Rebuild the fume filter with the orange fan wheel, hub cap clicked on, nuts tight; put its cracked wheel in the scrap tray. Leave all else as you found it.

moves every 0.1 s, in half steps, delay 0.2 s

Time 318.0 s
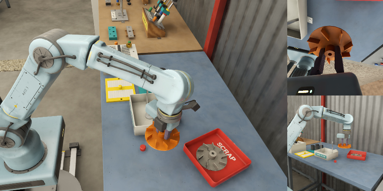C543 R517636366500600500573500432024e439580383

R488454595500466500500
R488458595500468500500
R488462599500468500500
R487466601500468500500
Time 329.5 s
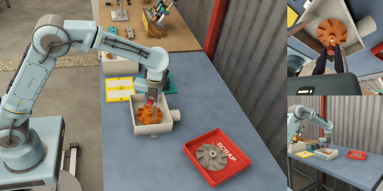C543 R511660411500600500596500473020e436580399

hold
R500500500
hold
hold
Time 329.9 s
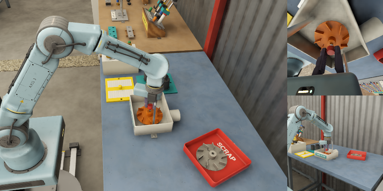C543 R511663411500600500596500473020e437580399

R500508500
R502516501
R502518501
R500516500
R500516500
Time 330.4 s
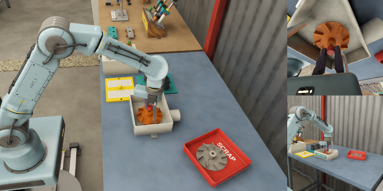C543 R511665411500600500596500473020e438581399

R500516500
R500516500
R500520500
R500526500
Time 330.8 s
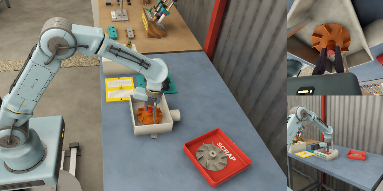C543 R511668411500600500596500473021e439582400

R500530500500500500500
hold
hold
R500522500
R500514500
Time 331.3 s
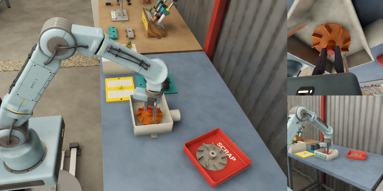C543 R511668411500600500596500473021e439582399

R500508500
R500502500
R500500500
R500498500
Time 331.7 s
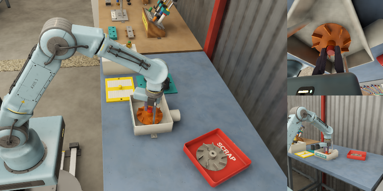C543 R511668411500600500596500473021e439582400

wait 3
R500498500500500500510
R500498500500500500509
R500498500
R500498500
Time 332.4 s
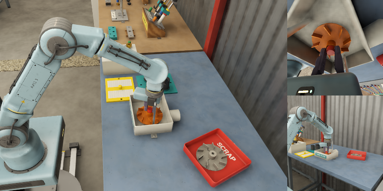C543 R511668411500600500596500473030e439581399

R503492499500500500504
R507482497
R507462497
R506436499
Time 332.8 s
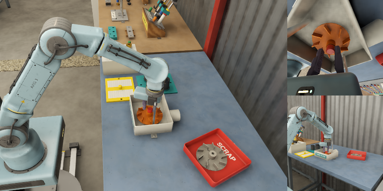C543 R512665410500600500596500473034e439581399

R503416507500486500500
R502404516500466500500
R503404533500446500491
R506414554500428500500
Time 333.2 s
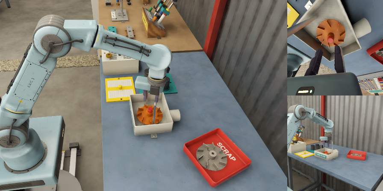C543 R513648412500600500599500485034e435578398

R509436575500418500500
R510460592500414500500
R509482604500412500500
R510500606500412500500
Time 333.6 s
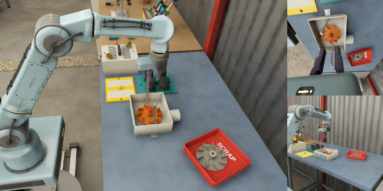C543 R514633427500600500590500543025e437581401

R509516604500414500500
R509528601500414500500
R507536593500416500500
R504546586501416498500
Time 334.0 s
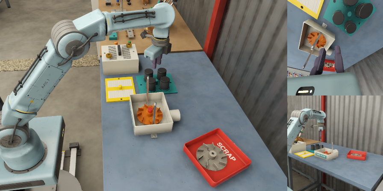C543 R516635450500600500544500590025e446590411

R504560574503426499500
R504568553500446500500
R504562531500466500500
R500544514501486498500
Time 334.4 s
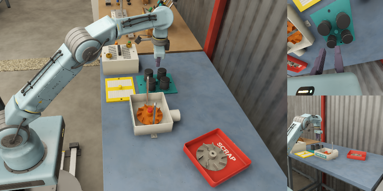C543 R518648466500600500491500600025e451600419

R499524502501496498500
hold
hold
R500500500
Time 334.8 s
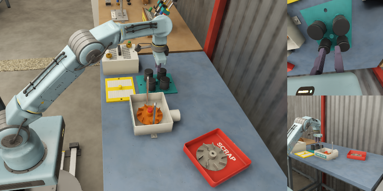C543 R517654468500600500484500599025e452601420

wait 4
R500512500
R500526500
R501548498
R501564498e515512491
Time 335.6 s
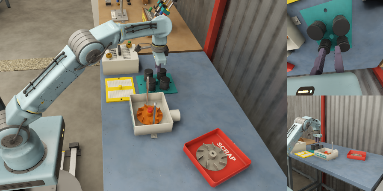C543 R517656468500600500484500599025e452601419

R500568500
R498560499
R497544501
R500528500
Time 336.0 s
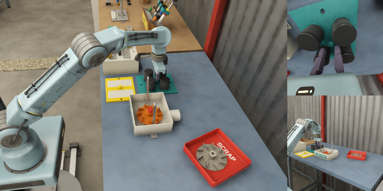C543 R517671468500600500484500599025e455603418

R502512497
R502502494
hold
hold
